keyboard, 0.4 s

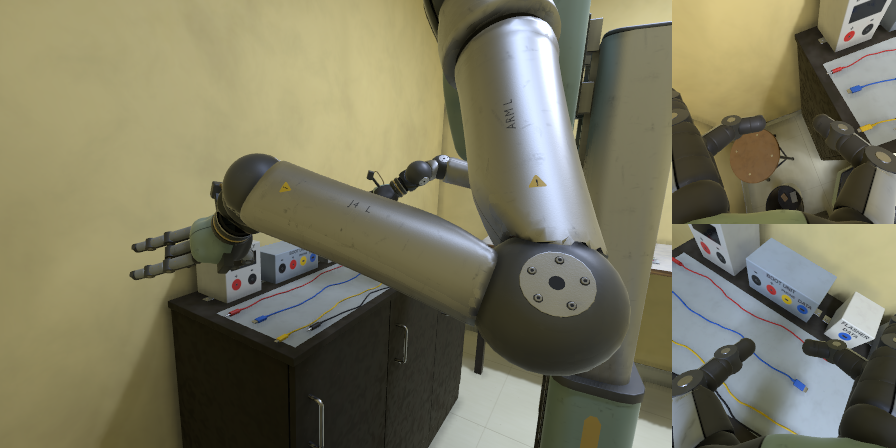R 66 207 1128, -78 61 13, 1 -21 98, 46, tips 0 -39 137, 23 102 130, 0 25 131, -23 102 130. L -231 199 602, -54 60 60, 82 21 53, 46, tips 0 39 137, 23 -100 131, 0 -25 131, -23 -100 131. Base. Camera 1270, 0 20 98, 100 -1 0

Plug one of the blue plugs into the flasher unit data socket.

R> f1 x19 thumb 0 10 -4 middle 0 -2 0 L> a1 f1 q1 x20 thumb 0 -11 -3 middle 0 2 0
